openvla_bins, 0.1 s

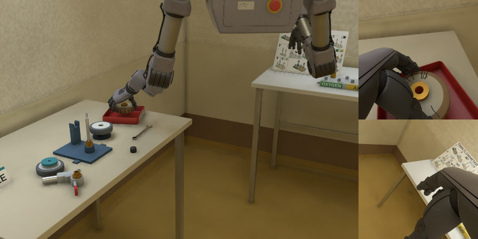R 549 -331 1939, 0 93 37, -5 -37 93, 96, tips 15 -12 123, 26 105 124, 5 106 125, -16 106 122, -40 102 103. L -266 -66 1986, 4 67 74, 99 5 -10, 95, tips 15 10 124, 25 -100 125, 5 -100 125, -15 -94 121, -38 -92 108. Base. Camera 737, 0 -93 -37

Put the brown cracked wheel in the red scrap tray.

128 128 128 128 128 128 255 128 128 128 128 128 128 128 128 128 128 128 128 128 128 128 128 134 130 128 128 128 211 128 128 128 128 128 128 128 128 128 128 128 128 128 128 128 128 128 128
